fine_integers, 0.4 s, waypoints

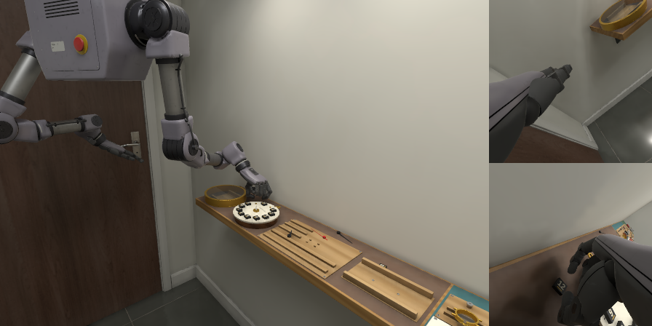R 347 -387 15, -14 -6 -99, -9 -99 7, 16, tips 15 25 109, 23 67 110, 5 44 74, -11 40 66, -27 38 59. L 241 239 108, 0 0 -100, -82 57 0, 29, tips 56 -104 75, 30 -143 96, 5 -153 102, -20 -145 97, -44 -123 85. Base. Camera -623 -716 466, 89 36 -28, 37 -93 0
34736,-38678,1487,30643,-1535,-2056,1599,1516,2458,10854,2274,6741,11012,500,4375,7374,-1133,4031,6590,-2705,3762,5938,24099,23887,10797,-14592,27783,-59,2934,5557,-10380,7465,3028,-14289,9644,500,-15340,10240,-2011,-14472,9721,-4438,-12253,8514,0,0,0

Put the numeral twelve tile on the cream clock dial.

34802,-38784,-405,30652,-1496,-2069,1612,1522,2449,10855,2308,6743,11009,500,4382,7356,-1141,4030,6601,-2708,3761,5947,24111,23888,10802,-14591,27783,-60,2884,5545,-10387,7463,3004,-14280,9657,500,-15294,10288,-2014,-14459,9733,-4422,-12279,8535,0,-4,0
